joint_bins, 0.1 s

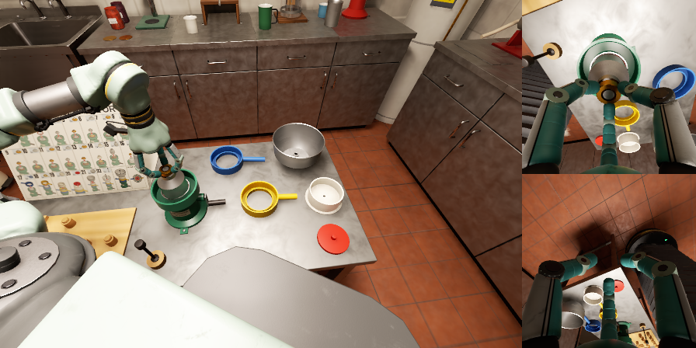R joints 112 59 -104 90 -118 116 18, 501 -400 1070, 0 0 -100, -89 45 0, 37, tips 0 -27 147, 23 13 146, -23 13 146. L joints 63 83 -58 124 -130 118 46, 345 418 979, 0 0 -100, 71 71 0, 29, tips 0 22 146, 20 -11 146, -20 -11 146. Torso joints 383. Base. Head 24 50. Camera 96 32 1413, 59 26 -77, 40 -92 0

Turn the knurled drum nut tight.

128 128 128 128 128 128 128 67 128 128 128 128 128 128 128 128 128 130 128 126 128 128 128 88 26 128 128 128 128 128 128 128 128 128 128 128 128 128 128 128
